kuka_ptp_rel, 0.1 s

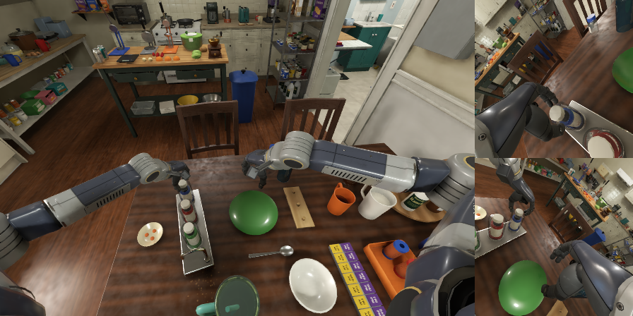R joints 44 85 -94 106 61 -57 39, 498 -88 289, 0 0 -100, 86 50 0, 56, tips 16 11 125, 24 83 126, 6 82 126, -10 40 66, -22 39 59. L joints 48 71 -100 85 52 -47 34, 578 186 181, -1 1 -100, -96 27 1, 44, tips 15 -17 124, 24 -76 126, 6 -76 125, -10 -40 66, -21 -40 59. Torso joints 664. Base. Camera 115 -5 777, 70 -5 -71, -7 -100 0

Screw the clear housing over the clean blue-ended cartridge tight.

L: PTP_REL {A1 -2.40, A2 -1.87, A3 1.76, A4 0.45, A5 -6.34, A6 -7.51, A7 11.40}
L: SET_little({little_x -0.4, little_y 1.0, little_z 0.8})
